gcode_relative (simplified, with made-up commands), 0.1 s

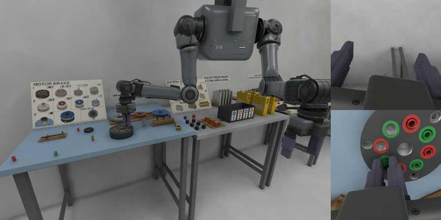R 76 -573 898, 0 0 -100, -23 -97 0, 11. L 534 25 944, 0 0 -100, 0 -100 0, 94. Base. Camera 906 -497 1238, -94 16 -31, 17 99 0

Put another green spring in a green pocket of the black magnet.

T1 G91 G1 X0.0 Y0.0 Z0.0 A0.0 B0.0 C0.0 S7.0
